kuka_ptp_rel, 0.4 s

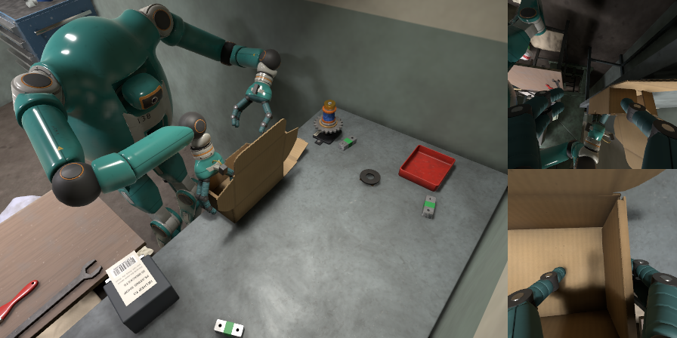R joints 80 49 -74 111 -122 91 4, 477 -146 874, 32 -18 -93, -26 -96 10, 78, tips 0 -48 145, 12 48 147, -12 47 147. L joints 31 46 -14 106 -83 79 34, 415 137 909, -1 -80 -60, 100 -1 0, 83, tips 0 51 145, 12 -49 147, -12 -50 147. Torso joints 474. Base. Camera 896 -593 1614, -38 57 -72, 88 46 -10

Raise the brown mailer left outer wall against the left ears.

R: PTP_REL {A1 0.05, A2 0.01, A3 0.02, A4 0.10, A5 0.00, A6 0.08, A7 0.08}
R: GRIP(84.3)
R: SET_thumb({thumb_x 0.0, thumb_y -1.0, thumb_z 0.2})
L: PTP_REL {A1 23.36, A2 -4.17, A3 -12.69, A4 -17.24, A5 -5.60, A6 10.57, A7 -2.13}
L: GRIP(84.1)
